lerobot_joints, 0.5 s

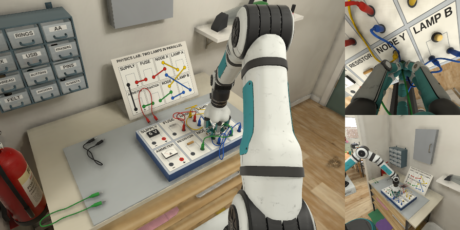R joints 33 44 97 0 40 138, 531 -302 88, 0 0 -100, -99 -16 0, 5, tips 0 -11 146, 10 -3 146, 6 8 147, -6 8 147, -10 -3 146. Torso joints 729. Base. Camera -35 255 811, 66 -41 -63, -52 -85 1
{"j1.pos": 32.7, "j2.pos": 43.6, "j3.pos": 96.6, "j4.pos": -0.2, "j5.pos": 39.8, "j6.pos": 138.0, "grip.pos": 3, "thumb_x.pos": 0.0, "thumb_y.pos": -11.0, "thumb_z.pos": 145.7, "index_x.pos": 9.9, "index_y.pos": -2.9, "index_z.pos": 146.5, "middle_x.pos": 6.1, "middle_y.pos": 8.4, "middle_z.pos": 147.1, "ring_x.pos": -6.2, "ring_y.pos": 7.9, "ring_z.pos": 147.3, "little_x.pos": -10.0, "little_y.pos": -3.1, "little_z.pos": 146.2, "t1.pos": 728.5, "forward.pos": 0.0, "left.pos": 0.0, "turn_left.pos": 0.0}

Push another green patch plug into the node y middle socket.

{"j1.pos": 32.6, "j2.pos": 44.6, "j3.pos": 96.5, "j4.pos": 0.0, "j5.pos": 39.0, "j6.pos": 137.9, "grip.pos": 23, "thumb_x.pos": 0.0, "thumb_y.pos": -35.4, "thumb_z.pos": 145.2, "index_x.pos": 22.6, "index_y.pos": -7.0, "index_z.pos": 147.4, "middle_x.pos": 12.9, "middle_y.pos": 19.2, "middle_z.pos": 148.6, "ring_x.pos": -13.9, "ring_y.pos": 18.8, "ring_z.pos": 149.2, "little_x.pos": -22.7, "little_y.pos": -7.1, "little_z.pos": 147.2, "t1.pos": 728.0, "forward.pos": 0.0, "left.pos": 0.0, "turn_left.pos": 0.0}
